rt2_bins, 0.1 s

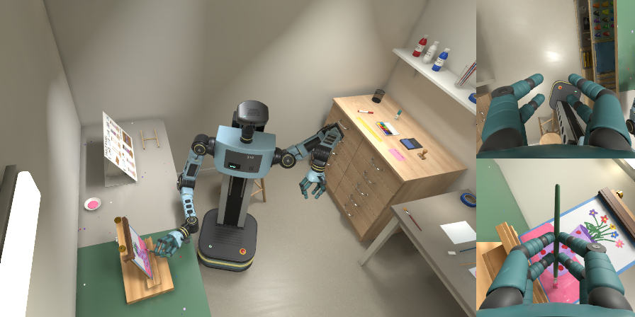R 623 -319 199, 85 -52 7, -33 -42 85, 1, tips 19 -7 131, 19 10 131, -19 9 130, -19 -8 130. L 340 337 455, 31 0 -95, 26 -96 9, 36, tips 19 26 131, 19 -26 131, -19 -26 131, -19 26 131. Base. Camera 1331 -36 1589, -71 1 -70, -11 99 12

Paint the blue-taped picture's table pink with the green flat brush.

0 130 129 128 128 128 128 255 128 128 128 128 128 128 128 128 128 128 128 128 128 128 128 128 128 128 172 128 128 128 128 128 128 128 128 128 128 128 128 128 128 128
